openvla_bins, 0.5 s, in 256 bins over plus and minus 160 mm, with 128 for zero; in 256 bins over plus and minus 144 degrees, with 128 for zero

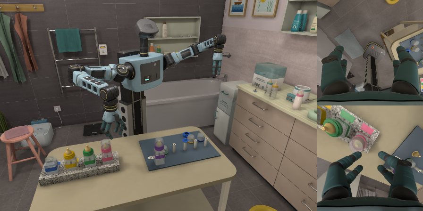R -227 141 1004, -1 91 42, 69 -30 66, 36, tips 19 -26 131, 19 26 131, -19 26 131, -19 -26 131. L 422 -255 1462, 0 91 42, -21 42 -88, 112, tips 19 66 131, 19 -66 131, -19 -66 131, -19 66 131. Base. Camera 757, 0 -91 -42

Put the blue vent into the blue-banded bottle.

238 117 157 128 128 128 81 128 128 128 128 128 128 128 128 128 128 128 128 128 128 128 128 128 128 255 128 128 128 128 128 128 128 128 128 128 128 128 128 128 128
